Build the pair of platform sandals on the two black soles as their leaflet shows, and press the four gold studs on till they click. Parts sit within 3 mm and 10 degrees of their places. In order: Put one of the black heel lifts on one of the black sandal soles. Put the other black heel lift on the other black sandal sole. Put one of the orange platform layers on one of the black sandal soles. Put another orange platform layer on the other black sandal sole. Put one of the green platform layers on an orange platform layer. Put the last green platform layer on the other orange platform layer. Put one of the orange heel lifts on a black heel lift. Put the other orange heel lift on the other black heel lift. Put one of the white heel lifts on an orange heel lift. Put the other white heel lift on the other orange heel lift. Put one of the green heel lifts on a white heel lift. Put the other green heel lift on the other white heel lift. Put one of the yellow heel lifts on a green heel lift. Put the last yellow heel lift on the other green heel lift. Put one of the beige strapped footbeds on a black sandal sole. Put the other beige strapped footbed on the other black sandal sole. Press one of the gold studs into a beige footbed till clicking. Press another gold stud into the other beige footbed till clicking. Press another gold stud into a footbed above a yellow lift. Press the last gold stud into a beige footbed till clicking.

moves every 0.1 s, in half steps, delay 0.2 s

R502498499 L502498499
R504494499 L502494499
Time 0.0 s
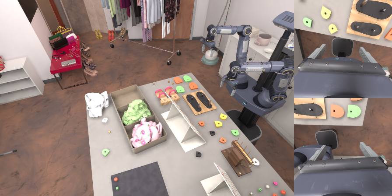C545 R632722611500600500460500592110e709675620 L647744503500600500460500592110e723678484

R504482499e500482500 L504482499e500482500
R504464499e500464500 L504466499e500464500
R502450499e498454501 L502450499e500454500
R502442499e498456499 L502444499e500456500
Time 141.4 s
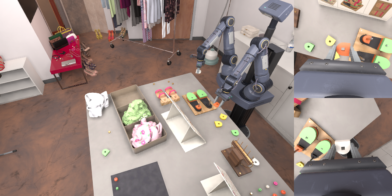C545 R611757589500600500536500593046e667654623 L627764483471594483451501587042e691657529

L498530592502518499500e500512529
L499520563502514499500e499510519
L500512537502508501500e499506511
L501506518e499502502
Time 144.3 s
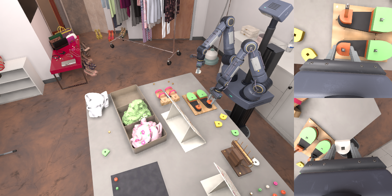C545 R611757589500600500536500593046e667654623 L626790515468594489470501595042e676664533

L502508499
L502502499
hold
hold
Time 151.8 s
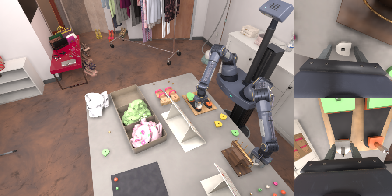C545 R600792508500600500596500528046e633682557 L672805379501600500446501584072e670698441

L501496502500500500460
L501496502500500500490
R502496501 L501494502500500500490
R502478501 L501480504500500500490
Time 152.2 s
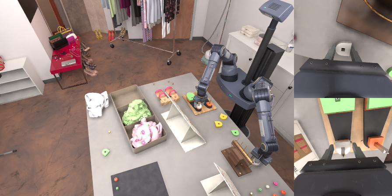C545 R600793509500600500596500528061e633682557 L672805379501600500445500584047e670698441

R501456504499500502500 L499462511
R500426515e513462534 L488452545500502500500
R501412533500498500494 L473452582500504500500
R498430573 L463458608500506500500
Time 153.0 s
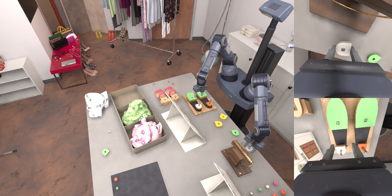C545 R600775522499600500596501529056e637669573 L665793399500600500449501586047e669680457

R497498630 L461474621502506499500
R498500629 L461474621500508500500
R497502630 L461474621500508500500
R496504628 L462474618502506499500e506472588
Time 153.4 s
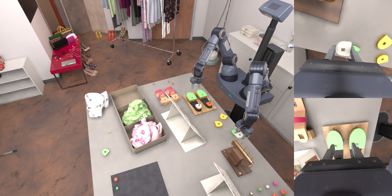C545 R599775549500600500596501529055e640663590 L657788425500600500453500588047e669669475

R497506625 L460476619502506499500
R499506615 L461476621500508500500
R500506596 L462474618500508500500
R498504569 L460474619502506499500
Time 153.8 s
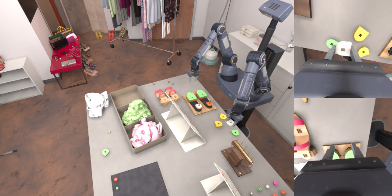C545 R598776579500600499596500529055e644660605 L647782453501600499458501591047e671662493

R499502542 L461476621502506499500e519494590
R501500518 L462478618502508499500e520498588
R502498506 L460478617501508502500e524502580
L460482619501508502500e523508575
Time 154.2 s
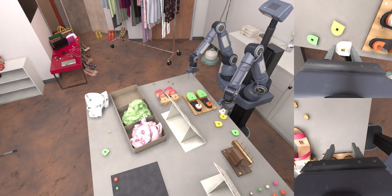C545 R597777592500600500596500529055e646660612 L639777479501600499463501593047e676659512

L462490616502506499500e515514569
L465498607502506499500e506518560
L471504589
L480506564501504502500
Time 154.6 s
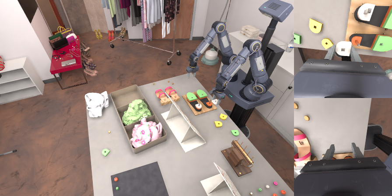C545 R597777593500600500596500529055e646660612 L631774503501600499468501595047e680661529

L488504539
hold
L501500504
hold
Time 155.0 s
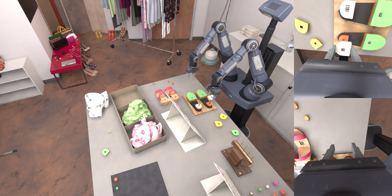C545 R597777593500600500596500529055e646659612 L627775516500600499470501595047e681664537

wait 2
L501498498
L501498496
R503498495 L502500493
L503500495
hold
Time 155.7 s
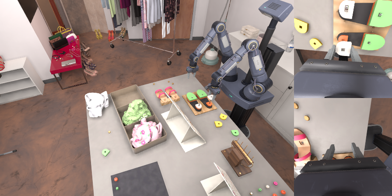C545 R597777593500600500596500529055e646659612 L627775516500600499470501595047e681664537

hold
hold
hold
R502498499
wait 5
L504500501
hold
hold
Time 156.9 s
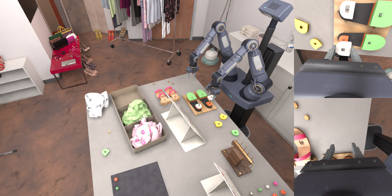C545 R597777592500600500596500529055e646659612 L627775515500600499470501595047e681664537

hold
L501510498502500499500
L499522498
L500526500
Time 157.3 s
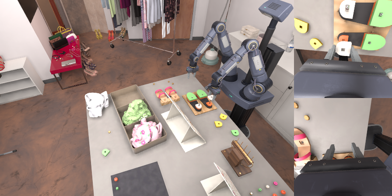C545 R597777592500600500596500529055e646659612 L627775515500600499470501595047e681664537

L502524499
L504528499
L504534499
L502544499
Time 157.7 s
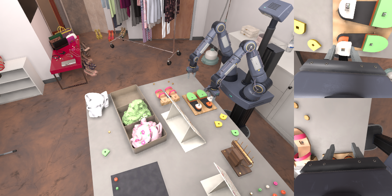C545 R597777592500600500596500529055e646659612 L627780515501600500470500595047e677666537

L502550499e466526503
L502540499e471522502
L504524499e481512499
Le491504498
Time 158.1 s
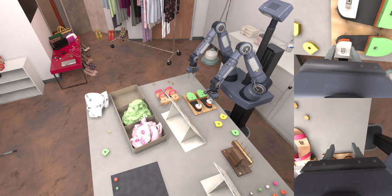C545 R597777592500600500596500529055e646660612 L627790515501600500470500595047e671670537

L502502499
L502500499
hold
L502498499500500500515
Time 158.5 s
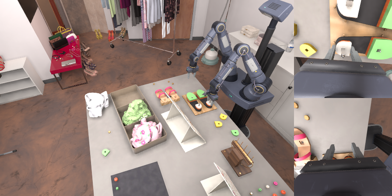C545 R597777592500600500596500529055e646659612 L627793515501600500470500595047e668671537

hold
hold
hold
hold
hold
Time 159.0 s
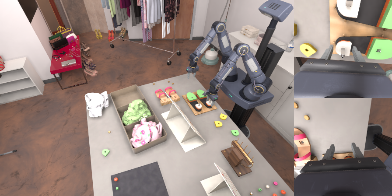C545 R597777592500600500596500529055e646659612 L627793515501600500470500595062e668672537

L503496497
L501480498
L501458498
L506428490501496502500
L514410475500488500514
L530428438500470500500e545468483
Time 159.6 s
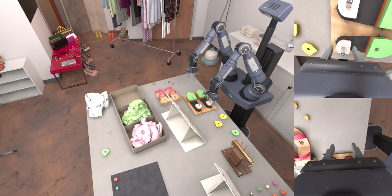C545 R597777592500600500596500529055e646659612 L627789515501600500470500595062e671669537

L544464403500452500500
L551494386500444500500
L554506381500442500500
L553518384498444501500e464502452
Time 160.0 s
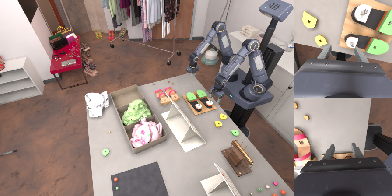C545 R597777592500600500596500529055e646660612 L632775504500600500451500587076e680662533

L553528386498444499500e452512447
L552534388498444499500e446518434
L552536388500444500500e449520421
L550536389500446500500e451524414
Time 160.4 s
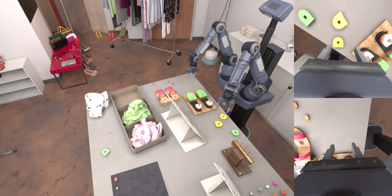C545 R597777592500600500596500529055e646659612 L641777482500600500423499564076e674662521

L550536389498446501500e455530411
L546532402498452501500e462530417
L538526419498460501500e473528431
L529518440498470501500e480524450
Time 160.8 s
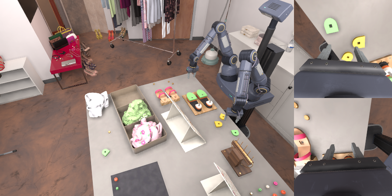C545 R597777592500600500596500529055e646660612 L651785458500600500404500528076e663667503

L519510464500482500500
L508504485
hold
L501498502498500501500
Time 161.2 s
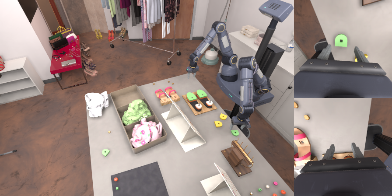C545 R597777592500600500596500529055e646659612 L658791442500600500400500501076e659671491

L502498501
hold
hold
hold
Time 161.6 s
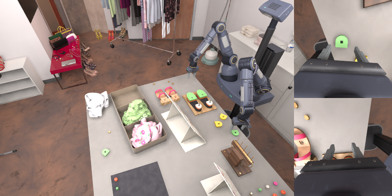C545 R597777592500600500596500529055e646659612 L659791441500600500400500500076e659672491

hold
hold
L501498502
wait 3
L504518501
L506536500
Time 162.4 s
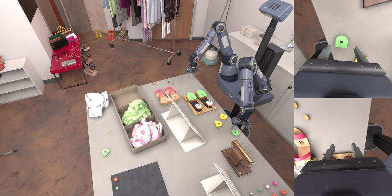C545 R597777592500600500596500529055e646659612 L658791442500600500400500500076e659671491

L509552502502498499500
L509556502
L506546500
L502530499500500500460
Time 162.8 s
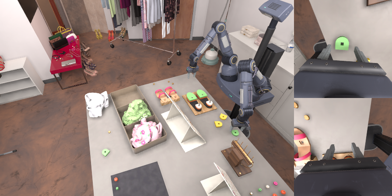C545 R597777592500600500596500529055e646659612 L659798442500600500400500499076e657675486

L500512500500500500460
L501502502500500500460
hold
L502498501501500502460
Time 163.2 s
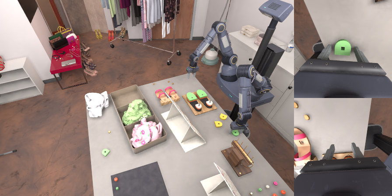C545 R597777592500600500596500529055e646659612 L660805442501600500400501499076e655679481

L502498499500500500460
L502500499500500500490
L501500502500502500490
L502496501500500500490
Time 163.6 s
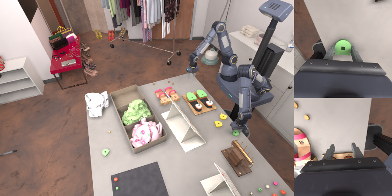C545 R597777592500600500596500529055e646659612 L660805442500600501400500499051e655679481

L501480502
L496462507
L472448533498496501500e503476572
L448444560500492500500e498478604
